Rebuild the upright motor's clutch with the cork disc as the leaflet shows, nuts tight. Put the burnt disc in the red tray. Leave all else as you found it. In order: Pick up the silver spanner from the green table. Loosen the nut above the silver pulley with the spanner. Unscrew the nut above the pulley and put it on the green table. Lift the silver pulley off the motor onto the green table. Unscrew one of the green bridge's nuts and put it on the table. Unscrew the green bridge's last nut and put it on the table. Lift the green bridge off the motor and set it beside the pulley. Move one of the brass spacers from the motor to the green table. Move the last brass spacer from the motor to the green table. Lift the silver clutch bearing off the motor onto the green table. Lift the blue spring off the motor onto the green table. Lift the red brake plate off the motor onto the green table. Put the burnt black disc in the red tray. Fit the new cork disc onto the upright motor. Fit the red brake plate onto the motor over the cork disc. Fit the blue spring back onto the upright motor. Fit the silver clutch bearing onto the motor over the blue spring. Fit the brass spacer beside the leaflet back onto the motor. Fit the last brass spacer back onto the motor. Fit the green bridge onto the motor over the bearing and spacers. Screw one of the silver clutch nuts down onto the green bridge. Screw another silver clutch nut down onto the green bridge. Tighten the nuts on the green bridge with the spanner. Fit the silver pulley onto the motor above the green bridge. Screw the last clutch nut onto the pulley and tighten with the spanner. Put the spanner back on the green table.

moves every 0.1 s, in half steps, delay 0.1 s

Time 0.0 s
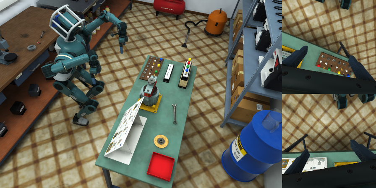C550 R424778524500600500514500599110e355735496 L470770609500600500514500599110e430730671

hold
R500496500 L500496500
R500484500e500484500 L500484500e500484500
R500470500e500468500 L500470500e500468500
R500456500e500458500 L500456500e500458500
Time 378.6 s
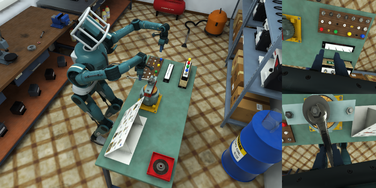C550 R509782528500600500483500402018e464712471 L554767604500600500538500592027e499735649

R501498510502512500500
R503498516502518500500
hold
hold
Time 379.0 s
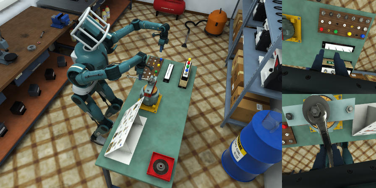C550 R509782529500600500477500403018e464712472 L554767604500600500538500592027e499735649

R503498512502512500500
R503498516502516500500
hold
R503498516504508500500
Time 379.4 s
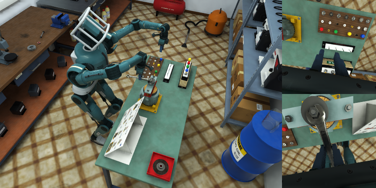C550 R509782529500600499473498404019e465712473 L554767603500600500538500592027e499735649

hold
hold
R500498504504488500500
R497498492504474500500
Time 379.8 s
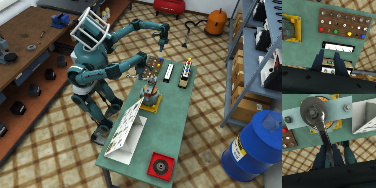C550 R509782529499600498471498404019e465712473 L554767603500600500538500592027e499735649

R487498489504478500500
R477498490
R469498495
R468494497
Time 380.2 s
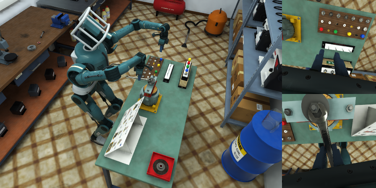C550 R506782528500600501484501401017e463711468 L554767604500600500538500593027e499735649

R468486497
R473476490
R482472473498494500500
R488472449500488500500
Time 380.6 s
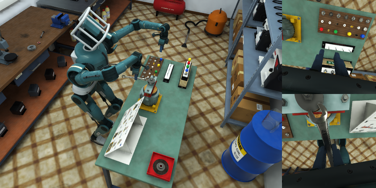C550 R500779527500600500484500401017e460709465 L554767604500600500538500593027e499735649

R485474417500486500500
R480478389500484500500e439502417
R477482377500484500500e431508416
R477486375500486500500e427518418
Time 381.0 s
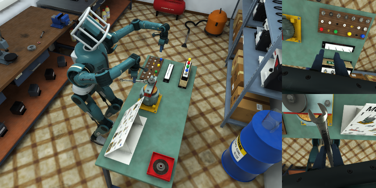C550 R497774510500600500494500400017e451709452 L554767604500600500538500592027e499735649

R479490377498488500500e427524426
R479490375498488500500e424528434
R477490375498486500500e425530442
R477492375498486500500e427532450
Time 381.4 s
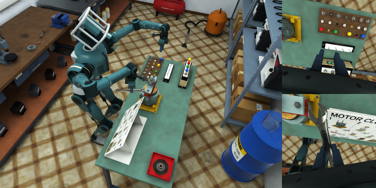C550 R492771484500600501504501400017e434714435 L554767604500600500538500593027e499735649

R479490375500484500500e430534456
R481492375500482500500e435532465
R481496373498474500500
R483498377498468500500
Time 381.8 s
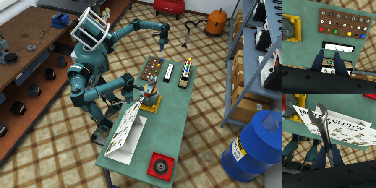C550 R487770457500600501517501401017e419721425 L554767604500600500538500592027e499735649

R488498383498472500500
R493498392498478500500
R497498420498486500500
R497498446500492500500
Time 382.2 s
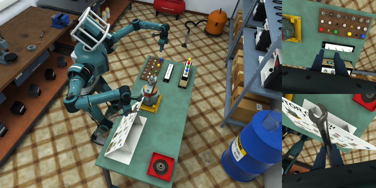C550 R483769432500600501536501407017e410728422 L554767604500600500538500592027e499735649

R500498474
R501498492
hold
hold
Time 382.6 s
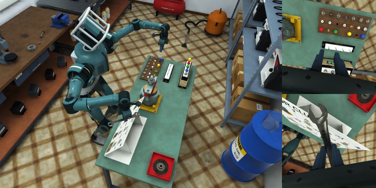C550 R483769424500600501539501408017e409729421 L554767604500600500538500593027e499735649

hold
hold
R500498502
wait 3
B500500502
B499498509
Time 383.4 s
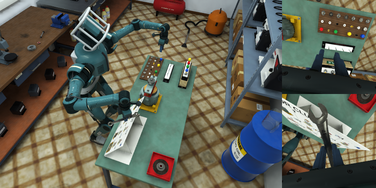C550 R483769425500600501539501408017e410729421 L554767604500600500538500593027e499735649

B498496518
B498493528
B497491537
B496488546
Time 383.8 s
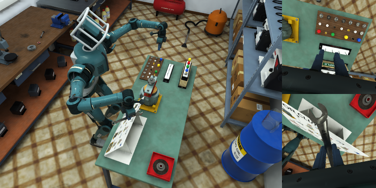C550 R490769428500600501545501411017e415729420 L550767611500600500532500595027e493735652

B495486554
B495484561
B495483566
B495482571
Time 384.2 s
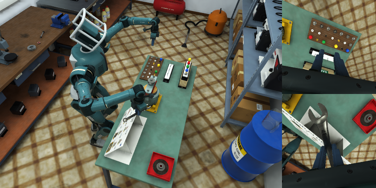C550 R508769440499600500561501421017e438729418 L532767631500600500513500599027e466735661

B495481576
B494480580
B494480581
B494479582
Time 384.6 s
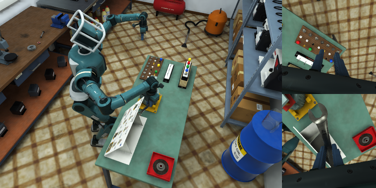C550 R525769456499600500576501435017e457729420 L509767649500600500493500600027e443735664

B494480581
B494480580
B494480578
R499498502499500497500 B495481573
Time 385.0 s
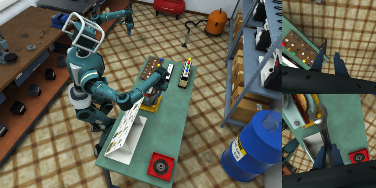C550 R540769480499600500590501455017e484729428 L478767663500600500469500595027e410735662

R500500500 B495483568
B495485562
B496486555
B496488548
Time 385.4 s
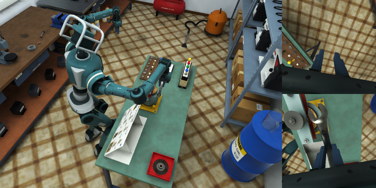C550 R548769501500600500597500474017e503729440 L451767668500600500451500587027e384735654

B497490540
B498492530
B498495522
B499497512
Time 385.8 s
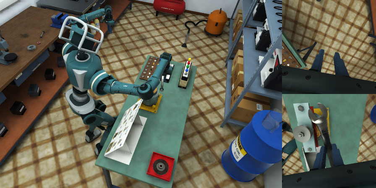C550 R551769514500600500599500485017e514729449 L436767669500600500441500581027e369735646

hold
hold
hold
hold
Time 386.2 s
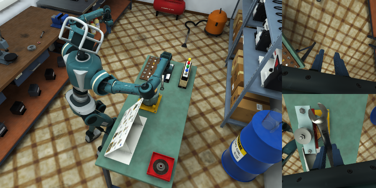C550 R551769515500600500599500486017e516729450 L434767669500600500440500580027e366735645

hold
hold
R521492488
R544490475
R567522466500498500500
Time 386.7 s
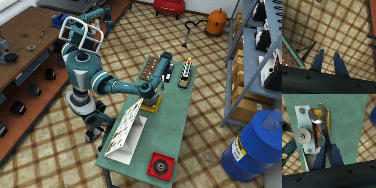C550 R552769514500600500599500486017e516729450 L434767669500600500440500580027e367735645

R575564463
R567596466
R553612474
R542622479500498500500e508532504
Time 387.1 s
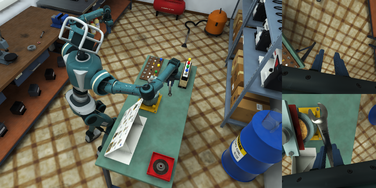C550 R566780507500600500599500487017e517733451 L434767669500600500440500580027e367735645

R536622479e509530509
R534622478e508532511
R531624475
R531622475
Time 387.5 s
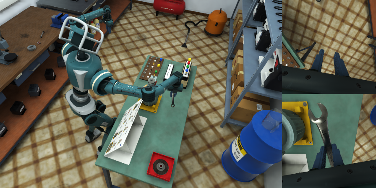C550 R575806502499600500599501488017e519740453 L434768669500600500440500580027e366735645

R530624473
R528618474
R526610474
R520586480
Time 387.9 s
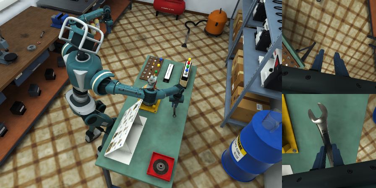C550 R582832496499600499599500488017e522751459 L434767669500600500440500580027e367735645

R515562487
R508542494
R502530499
R500516500
